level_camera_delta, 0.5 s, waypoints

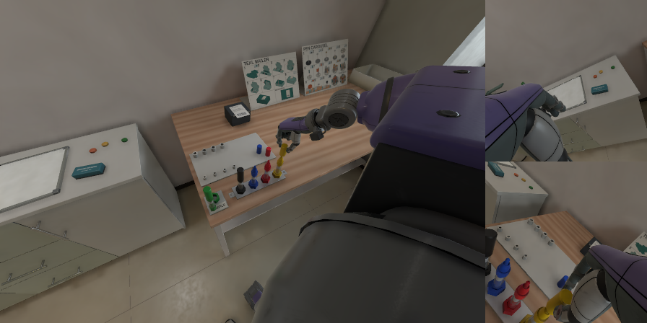R 149 405 408, -1 100 2, -67 -2 74, 9, tips 15 30 124, 16 63 126, 7 45 63, -10 42 56. L -469 135 18, 0 100 0, 71 0 -71, 96, tips 15 12 123, 21 -106 124, 4 -106 125, -13 -107 122. Base. Head -45 50. Camera 579, 0 77 64, 100 0 0

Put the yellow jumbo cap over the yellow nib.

R500525501501500501491t501512497i501488497m500500500r500499501 L500500500
